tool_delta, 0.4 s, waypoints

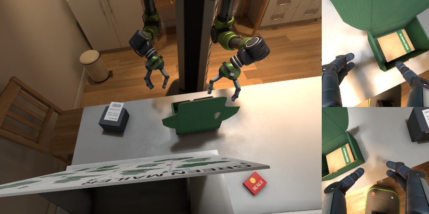R -100 663 570, 0 83 -55, -96 15 23, 50, tips 0 -34 145, 12 33 146, -12 33 146. L 209 672 493, -24 86 -45, -93 -7 36, 94, tips 0 56 145, 12 -55 146, -12 -55 146. Base. Camera 806, -10 83 55, 99 12 0

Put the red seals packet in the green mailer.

R500500500500500500501t500500500i500501500m500501500 L496408498529497460501t500500500i500500500m500500500 B500500500
